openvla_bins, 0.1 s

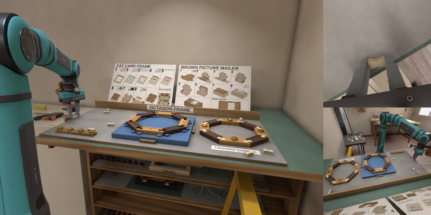R -437 37 1006, -1 96 26, -60 21 -78, 27. Base. Camera 338, 1 -96 -26

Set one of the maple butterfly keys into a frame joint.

139 120 121 128 121 126 0 128 128 128
